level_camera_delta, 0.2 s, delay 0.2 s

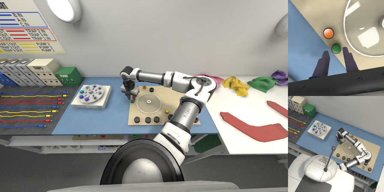R -89 552 438, 1 100 0, 93 0 -36, 31. Base. Head -2 50. Camera 600, 0 76 64, 100 0 0

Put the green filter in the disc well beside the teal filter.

R501513501500500500500 B500500500 E500500
